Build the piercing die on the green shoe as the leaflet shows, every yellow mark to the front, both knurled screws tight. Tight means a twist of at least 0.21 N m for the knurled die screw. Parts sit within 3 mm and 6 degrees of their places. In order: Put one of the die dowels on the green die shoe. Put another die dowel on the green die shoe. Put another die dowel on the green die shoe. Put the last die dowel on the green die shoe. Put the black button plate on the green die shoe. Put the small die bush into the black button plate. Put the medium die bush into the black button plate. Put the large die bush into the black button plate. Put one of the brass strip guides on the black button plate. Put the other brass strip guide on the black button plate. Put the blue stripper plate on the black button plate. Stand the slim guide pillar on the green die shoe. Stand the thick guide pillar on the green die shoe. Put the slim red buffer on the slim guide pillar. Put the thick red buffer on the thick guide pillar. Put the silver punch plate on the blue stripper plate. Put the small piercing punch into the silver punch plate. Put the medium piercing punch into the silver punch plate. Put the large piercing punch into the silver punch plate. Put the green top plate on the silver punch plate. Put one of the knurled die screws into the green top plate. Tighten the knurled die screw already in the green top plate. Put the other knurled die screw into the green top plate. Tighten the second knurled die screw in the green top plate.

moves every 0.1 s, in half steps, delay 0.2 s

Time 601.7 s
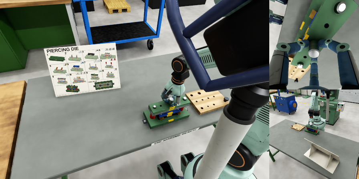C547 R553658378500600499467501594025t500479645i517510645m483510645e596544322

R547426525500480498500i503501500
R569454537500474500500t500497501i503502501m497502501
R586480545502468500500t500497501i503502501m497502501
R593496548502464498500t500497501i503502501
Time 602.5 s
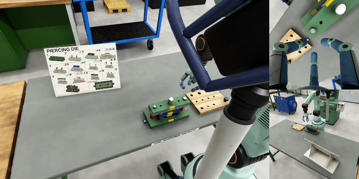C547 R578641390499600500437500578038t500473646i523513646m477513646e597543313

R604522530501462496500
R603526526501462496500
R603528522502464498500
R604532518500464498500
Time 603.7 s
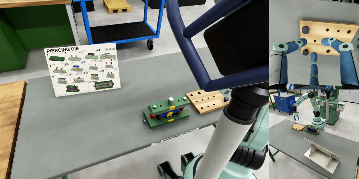C547 R641658402499600500401499510039t500473646i524514647m476514647e604549341

R508540499
R502518500
R500504500502500498500
hold
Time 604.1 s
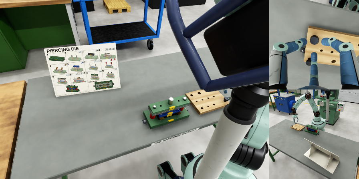C547 R650670402499600500400499500039t500473646i524514647m476514647e610552348

hold
R498516500
R496532501498500500500t500501500i499499500
R496538501t500503499i495497498m505497498
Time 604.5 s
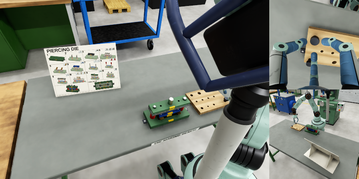C547 R650671402500600501400500500039t500473646i524514647m476514647e609552348

R498536500t500503500i497498500m503499500
R500522498t500503499i495497498m505497498
Rt500501501i500500501m500500501
R500500500t500502500i496498499m504498499
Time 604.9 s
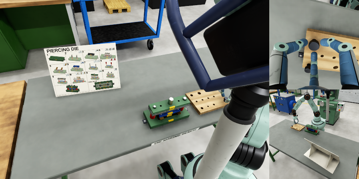C547 R649678402500600500400500500033t500475646i521512646m479512646e612555352

Rt500502501i498499501m501499501
Rt500504501i497498501m503498501
Rt500504500i497498501
Rt500505500i496498500m504498500
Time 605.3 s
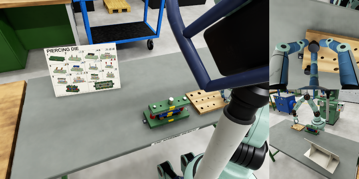C547 R649679402500600500400500500029t500477646i519511646m481511646e612555353

Rt500503499i497498499m503498499
Rt500506497i492495496m508495496
Rt500510495i487492493m513492493
Rt500511495i486492492m514492492
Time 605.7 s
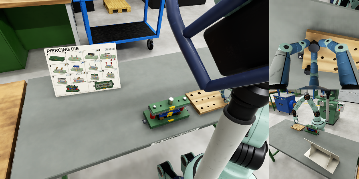C547 R649679402500600500400500500025t500480647i517510647m482510647e612555353

hold
Rm513493493
Ri487492493
hold
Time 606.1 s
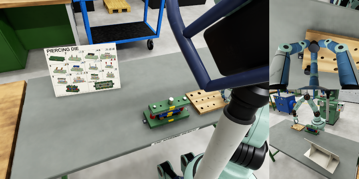C547 R649679402500600500400500500022t500480646i516510646m484510646e612555353

hold
R500486500
R500474500
R500470500
R498468500
R494456499500498500500
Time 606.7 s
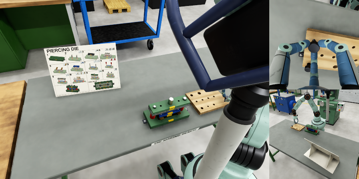C547 R649676402500600500400500500022t500480646i516510646m484510646e611554351

R486446498500492500500
R467446499500482500500
R449454498500472500500
R433458497500464500500
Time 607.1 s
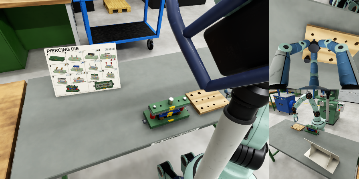C547 R647666402500600500400500496022t500480646i516510646m484510646e607551346

R422460496500460500500
R418460495500456500500
R418462491498456502500
R417466489498456502500
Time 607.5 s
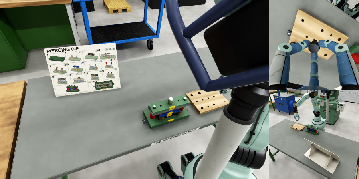C547 R634658401501600501404501472022t500480646i516510646m484510646e600547336

R419468489500456502500
R419468489500456502500
R417470485498454502500
R416474483498454500500
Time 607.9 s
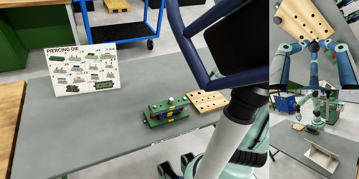C547 R614649399501600501421501439022t500480646i516510646m484510646e595545326

R416474481500454502500
R418476479500456502500
R419480477498454502500
R417482477498454502500
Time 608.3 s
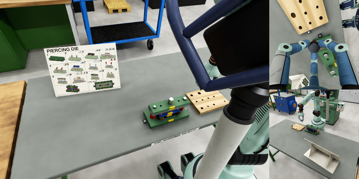C547 R596643395501600501446501416022t500480646i516510646m484510646e594543317

R417482475500454502500
R419484473500454502500
R420488470498454502500
R418490469498454502500
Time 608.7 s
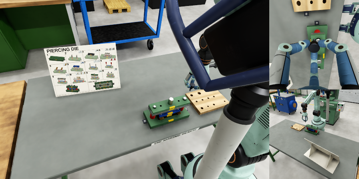C547 R578639390501600501479501402022t500480646i516510646m484510646e597543312

R418490469498454502500
R422494466498454502500
R421496464498454502500
R423498464500456502500
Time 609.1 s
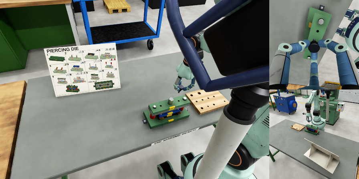C547 R560637383501600500513500401022t500480646i516510646m484510646e601543312

R429506465500460502500
R440530469498464502500
R454550477498474502500
R474554488498486500500
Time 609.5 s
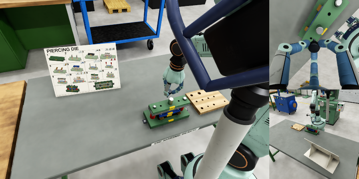C547 R545638375500600501544501410022t500480646i516510646m484510646e602543316

R491546495
R498528500500498502500
R500510500
hold
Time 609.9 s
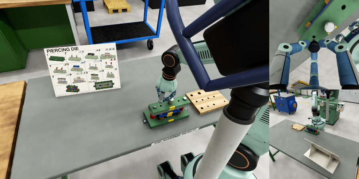C547 R540648373500600500553500415022t500480646i516510646m484510646e597544322

hold
R500508502
R500518502
R500520500
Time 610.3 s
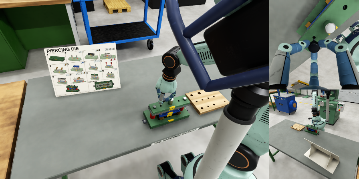C547 R540649373500600500553500415022t500480646i516510646m484510646e597544322

R500516500
R500518500
R500520500
R500512500
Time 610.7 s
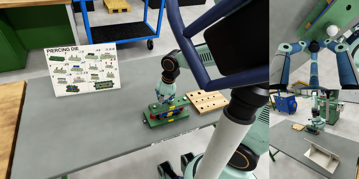C547 R540653373500600500553500415022t500480646i516510646m484510646e595544323

hold
hold
R502500500500528500500i488492494m511493495
R502500500500558500500
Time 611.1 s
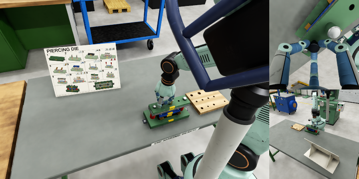C547 R540655373500600500553500415022t500480646i516510646m483509646e594544324

R502500500498584500500t500509496i489493494
R502500500498606500500m510494495
R502500500498616500500i490493494
R502500500498618500500i490493495
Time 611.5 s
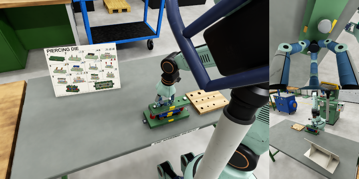C547 R540655373500600500507500400023t500480646i516509646m483510646e594544324

R502500500498616500500
R502500500500618500500
R502500500500618500500
R502500500498616500500
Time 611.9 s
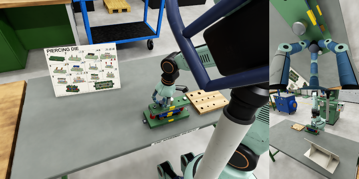C547 R540655373500600500427500431023t500481646i516510646m483510646e594544324

R502500500498618500500
R502500500498618500500
R502500500498616500500
R502500500498616500500
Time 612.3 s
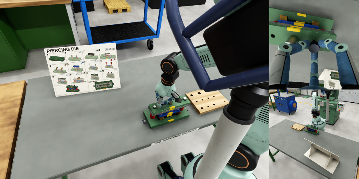C547 R540655373500600500400500502023t500481646i517510646m483511646e594544324

R502500500500616500500
R502500500500618500500t500507497i489493494m509492495
R502500500498618502500
R502500500498616502500
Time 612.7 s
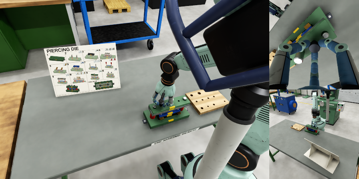C547 R540655373500600500447500585023t500481646i517509646m484511646e594544325

R502500500500618500500
R502500500500618500500t500508497i488495494m508492496
R500500500498618500500
R500500500498616502500
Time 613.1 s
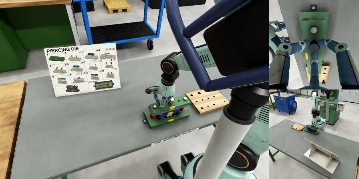C547 R540655373500600500532499595023t500480646i518508646m485511646e594544325

R500500500500618500500
R502500498500616500500
R500500500498616502500
R500500500498612502500
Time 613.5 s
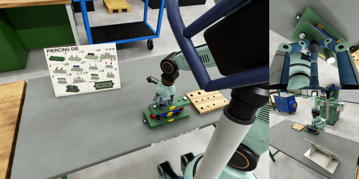C547 R540655373500600500594500535023t500480646i517509646m484509646e594544325

R500500500500594500500
R500500500500572500500
R500500500500538500500
hold
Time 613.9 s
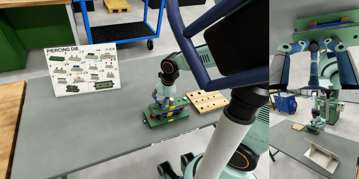C547 R540655373500600500592500461023t500480647i517509646m484509646e594544325

hold
R500490500500488500500t500507497i492496496m506494496
R500482500500472500500t500502499i497499499m502498499
R500484500500438500500t500499500i501500500m499501500
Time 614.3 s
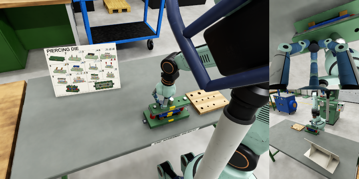C547 R540655373500600500588500453023t500480647i517509646m483509646e594544325

R500490500502404500500t500497500i503500500m499503500
R500498500502390498500
R500502500500388498500m498502500
R500502500500388500500i501501500
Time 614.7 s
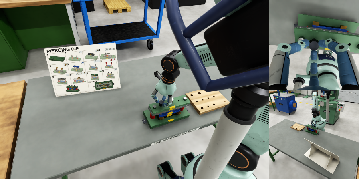C547 R540653373500600500600500505026t500478647i518510646m482510646e595544323

R502500500500390500500i501501500
R502500500502388500500
R500500500502388500500
R500500500500388500500
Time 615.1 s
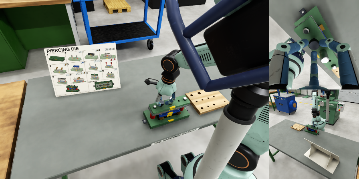C547 R540653373500600500563500578030t500476647i519511646m480511646e595544324

R500500500500388498500i501500501
R500500500502388500500
R500500500500388500500
R500500500500390498500
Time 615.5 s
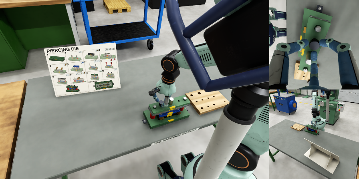C547 R540653373500600500482500598030t500476647i520511646m480511646e595544324

R500500500502390500500
R500500500502386500500
R500500500500386500500
R498500500500388498500
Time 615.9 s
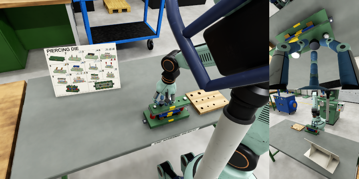C547 R540653373500600500415500552031t500476647i521511647m480511646e595544323

R500500500502388500500
R500500500502386500500
R502500500502386500500
R500502500500388498500
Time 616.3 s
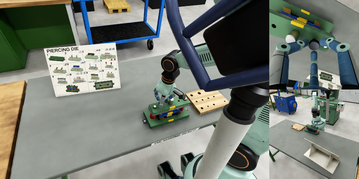C547 R540653373500600500405500470031t500476647i521511647m480511646e595544323

R500500500500390498500
R500500500502388500500
R500500500502390500500
R500502500500390500500
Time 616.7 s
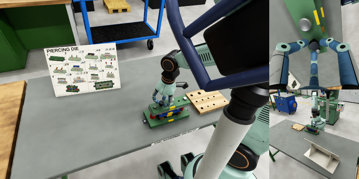C547 R540653373500600500460500408031t500476647i521511647m480511646e595544324

R500504500500392500500t500505500i495498500m504498500
R500506500502408500500
R500508500502434500500t500505500i495497500m504498500
R500506500500464500500t500500499i495497500m500501500
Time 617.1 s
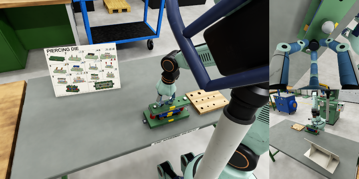C547 R540653373500600500539500408027t500479647i519511647m481511647e595544324

R500502500500488500500t500504498i496497498m504498498
Rt500508497i492495496m508495496
Rt500510496i491494494m511494495
R500500500500504500500t500508497i493495496m508495496
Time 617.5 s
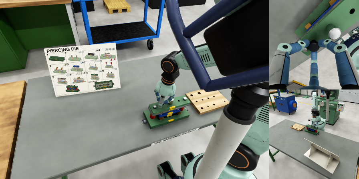C547 R540654373500600500560500420024t500479647i516509647m482510647e594544324

R500500498500528500500
R500500498500556500500
R500500500498584500500i492496496
R500500500498606500500
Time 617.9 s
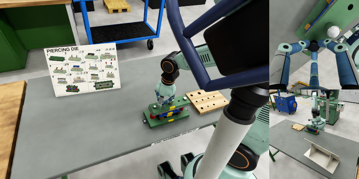C547 R540654373500600500547500412023t500480647i517509647m483510646e594544324

R500500500500618500500t500508497i491496495m508493496
R500500500500618500500t500509497i490495495m509492496
R500500500498618502500t500510496i489494494m510491495
R500500500498620502500
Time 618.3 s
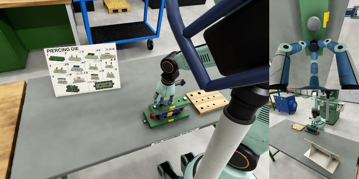C547 R540654373500600500470500405023t500480647i516509647m483511646e594544324

R500500500498620500500t500509496
R500500500498618500500
R502500500498618500500
R502500500500618500500
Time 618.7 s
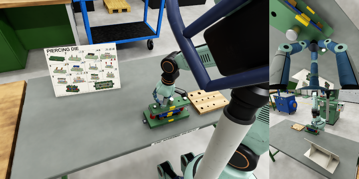C547 R540655373500600500407500464022t500481646i516509646m483511646e594544324

R502500502500620500500
R502500500498616500500
R502500500498618500500
R502500502498618500500i488494494m509489494
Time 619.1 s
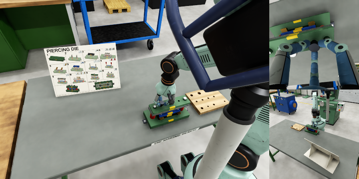C547 R540655373500600501409500540023t500481646i516510647m483511646e594544324

R502500500500618502500
R502500500500618502500
R502500500498618500500
R502500500498618500500
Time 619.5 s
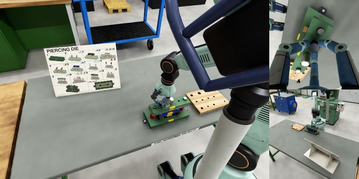C547 R540655373500600500474500597022t500481646i517509647m484511646e594544324

R502500500500618500500
R502500500500618500500
R502500500500620500500
R502500500500618502500
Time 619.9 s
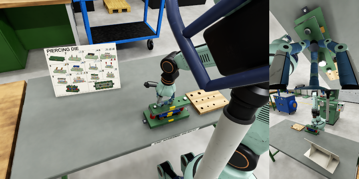C547 R540655373500600500568500574023t500480646i516509646m483510646e594544324

R502500500500616502500
R500500500498616500500
R500500498498596500500
R500500498500572500500
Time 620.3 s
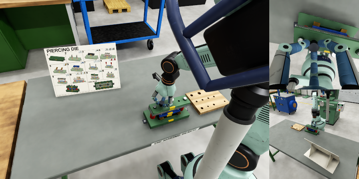C547 R540655373500600500600500494022t500480647i516509646m483509646e594544324

R500500498500538500500
R500500500500512500500
hold
hold
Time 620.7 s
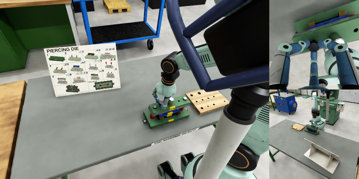C547 R540655373500600500587500452022t500480647i516509646m483509646e594544324

R500492498500488500500t500507497i491496496m506493496
R500486498500472500500t500502499i497499499m502497499
R500488500500438500500t500499500i501500500m500501500
R500492500502404500500t500497500i503500500m498503500
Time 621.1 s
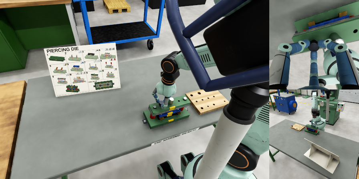C547 R540654373500600500590500457023t500480647i516510646m482509646e594544324

R500500500502390500500
R500502500500388498500t500498500i503501500m498502500
R500500500500388498500
R500500500502388500500i502501500
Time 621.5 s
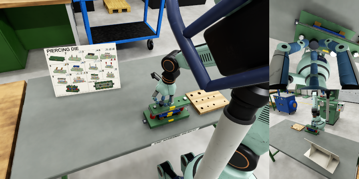C547 R540653373500600500597500526028t500477647i518510647m481511646e595544323

R500500500502388500500
R500500500500388500500i501501500m499500500
R500500500500386500500
R500500500500388500500
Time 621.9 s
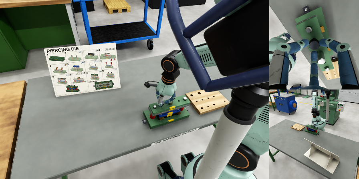C547 R540653373500600500545500590030t500477647i520511647m480511646e595544323

R500500500502388500500
R500500500502388500500
R500500500500390498500
R500500500500388498500
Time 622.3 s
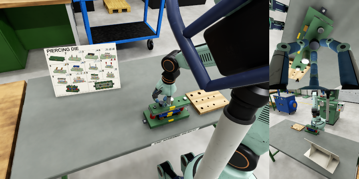C547 R540653373500600500462499592031t500477647i520512647m480511646e595544323

R500500500502388500500
R500500500502390500500
R500500500502388500500
R500500500500386500500
